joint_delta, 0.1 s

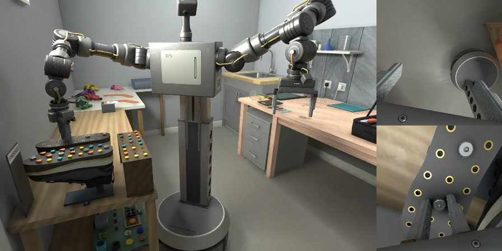R joints 109 37 -126 88 -65 16 -26, 572 -354 203, 0 0 -100, 25 97 0, 25. L joints -12 122 5 120 -66 23 130, 366 516 328, 0 0 -100, 0 -100 0, 110. Torso joints 802. Base. Camera 1236 421 569, -89 -31 -34, -33 95 -1

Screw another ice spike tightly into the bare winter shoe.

R500500498501502500222500 L500499500500500499500500 B500500500
